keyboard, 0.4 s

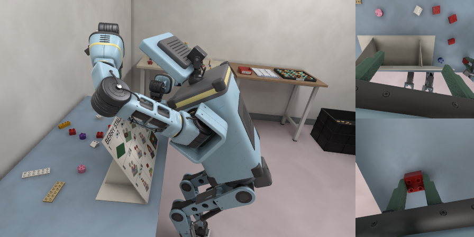R -77 662 1202, -1 100 -1, -100 -1 -1, 30. L -244 349 893, 0 100 0, 25 0 97, 110. Base. Camera 681, 5 47 88, 100 -9 0

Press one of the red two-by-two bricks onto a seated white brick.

R> r9 x30
